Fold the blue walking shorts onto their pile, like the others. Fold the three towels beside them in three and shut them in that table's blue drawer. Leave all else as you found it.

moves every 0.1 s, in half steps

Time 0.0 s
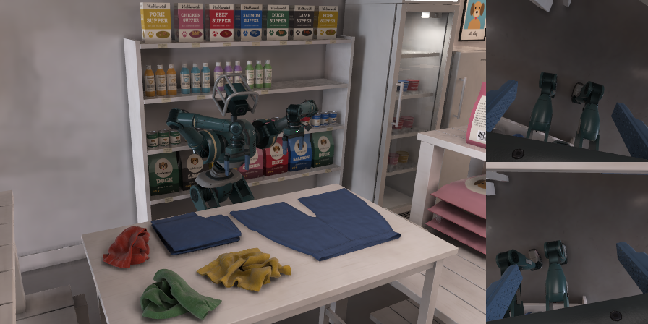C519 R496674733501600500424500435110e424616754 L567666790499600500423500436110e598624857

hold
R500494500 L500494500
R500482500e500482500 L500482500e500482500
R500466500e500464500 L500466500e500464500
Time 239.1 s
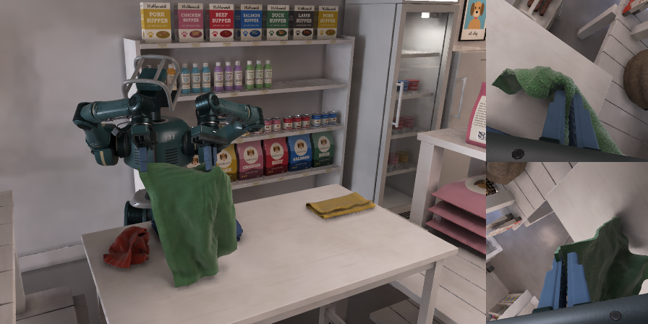C519 R428608558511582443497557582004e363584632 L477608563506583445429465439007e511591652

R497470505495492504500 L498470506497498505500
R496484502 L499484502
R499494502 L500494500
hold
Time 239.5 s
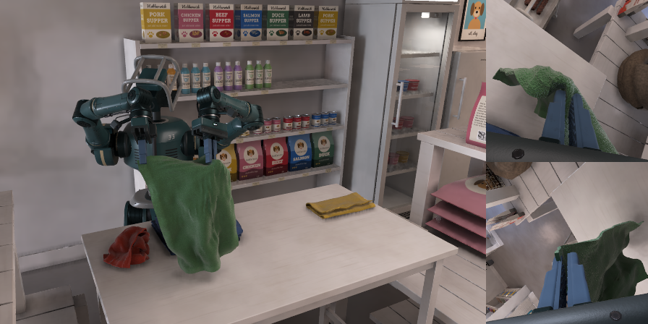C519 R427604559512581442493559581004e362583633 L476604564505583444430463439007e510590652

hold
hold
R500494500e502492501 L500494500e498488503
R500482500e502478501 L500480500e498474503
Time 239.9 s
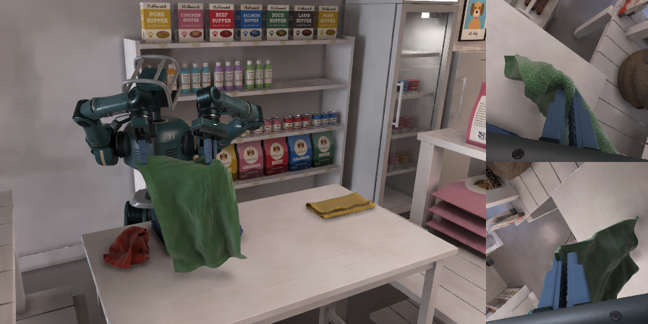C519 R427604559512581442493559581004e363582633 L476604564505583444430463439007e510589653

R500464500e502466501 L500462500e499462502
R500450500e504458501 L499452502e497456498
R500448500e504456501 L500450500e497454498
R500454500e502456501 L500454500e498456499
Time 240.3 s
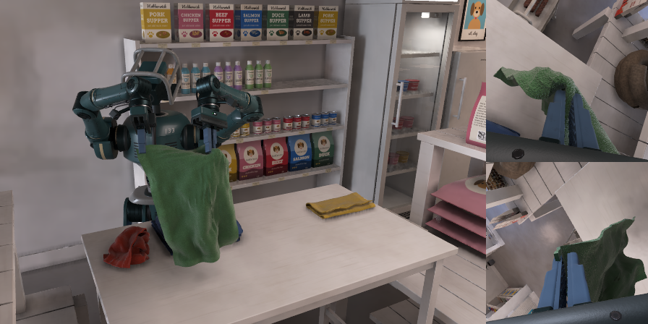C519 R427594559512581442494559581004e363574633 L476594564505583444430463439007e509580653

R500500500 L500500500
hold
hold
hold
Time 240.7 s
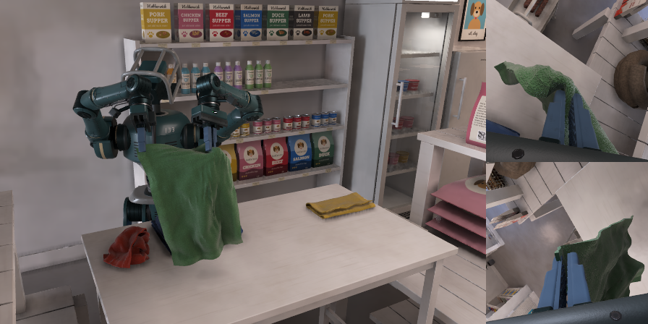C519 R427594559512581442494559581004e364574633 L476594564505583444430463439007e509580653

hold
R499502502 L499502502
R499510502e497508500 L499510502e502510501
R500516500e500516500 L500518500e500518500
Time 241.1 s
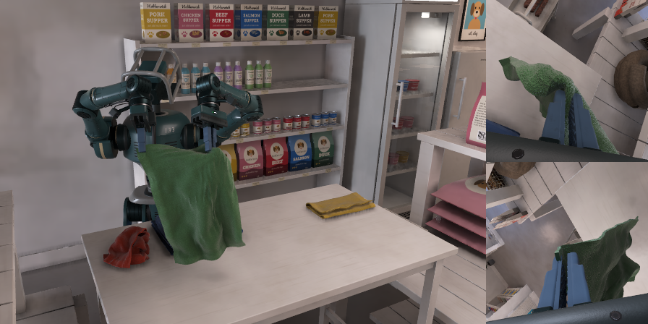C519 R427595559512581442494559581004e363575633 L476595564505583444430463439007e510581653

R500520500e502520501 L501520498e500520500
hold
hold
hold
